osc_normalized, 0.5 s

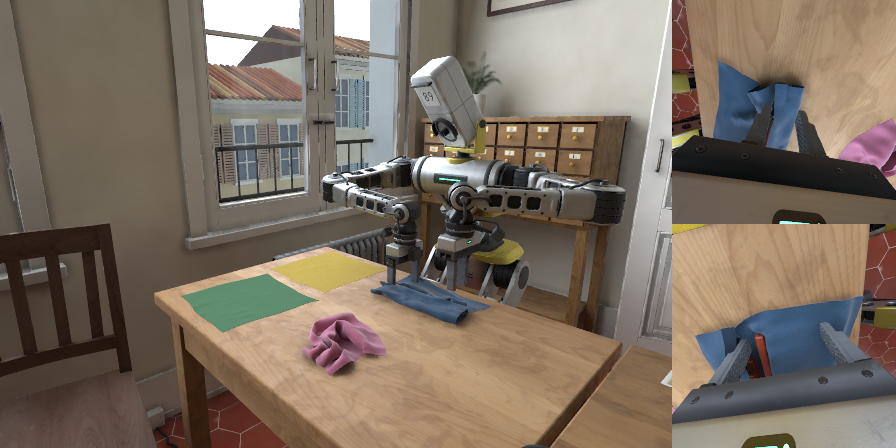R 346 8 753, 0 0 -100, -100 3 0, 95. L 420 218 832, 0 0 -100, 100 -3 0, 34. Base. Camera 1269 690 1210, -67 -70 -24, -72 69 -1

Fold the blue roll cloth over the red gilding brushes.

[-0.026, 0.002, 0.000, 0.004, -0.010, -0.001, -0.87, 0.000, 0.000, 0.000, 0.000, 0.000, 0.000, 0.38, 0.000, 0.000, 0.000]
